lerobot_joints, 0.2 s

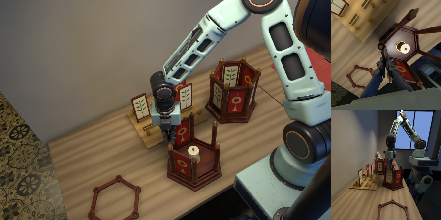R joints 6 39 49 119 -45 43 -78, 378 235 191, 1 0 -100, -50 -87 0, 5. Torso joints 431. Base. Camera -135 446 984, 61 -25 -75, -48 -87 -10
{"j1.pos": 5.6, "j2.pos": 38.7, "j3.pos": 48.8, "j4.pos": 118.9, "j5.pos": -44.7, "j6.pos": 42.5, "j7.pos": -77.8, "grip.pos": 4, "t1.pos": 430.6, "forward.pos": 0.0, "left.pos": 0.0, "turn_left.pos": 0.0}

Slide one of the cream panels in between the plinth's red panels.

{"j1.pos": 5.1, "j2.pos": 39.1, "j3.pos": 48.1, "j4.pos": 119.0, "j5.pos": -45.5, "j6.pos": 41.8, "j7.pos": -77.1, "grip.pos": 0, "t1.pos": 430.5, "forward.pos": 0.0, "left.pos": 0.0, "turn_left.pos": 0.0}
